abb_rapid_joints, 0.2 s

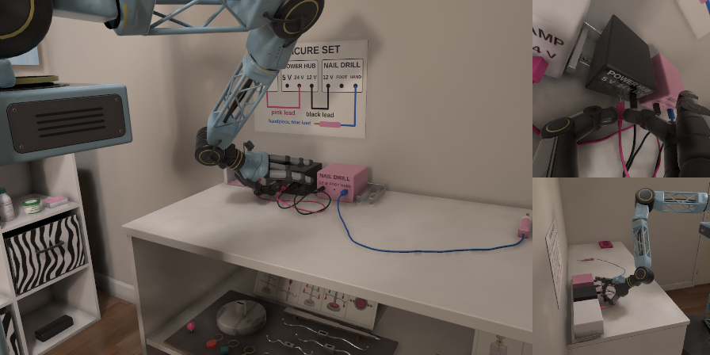R joints 13 83 44 104 32 -77 3, 815 161 39, 79 -27 -56, 14 -80 59, 6, tips 0 -17 158, 30 102 174, 0 13 160, -30 94 177. Torso joints 657. Base. Camera -128 -655 420, 70 66 -27, 68 -73 -4
MoveAbsJ [12.9,82.9,44.1,104.0,31.9,-77.4,3.0], vmax, fine, tool0;
g_MoveTo 6.3;
Set_thumb [0.0,-17.0,157.9];
Set_index [30.3,102.0,174.0];
Set_middle [0.0,12.6,160.1];
Set_ring [-30.3,94.2,176.7];
Set_torso [656.8];
Set_base [0.0,0.0,0.0];

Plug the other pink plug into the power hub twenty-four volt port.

MoveAbsJ [13.0,83.3,42.4,105.0,25.9,-77.8,5.7], vmax, fine, tool0;
g_MoveTo 0.0;
Set_thumb [0.0,-5.0,150.9];
Set_index [30.3,106.9,170.6];
Set_middle [0.0,-7.4,148.1];
Set_ring [-30.3,94.1,176.8];
Set_base [0.1,0.0,0.0];
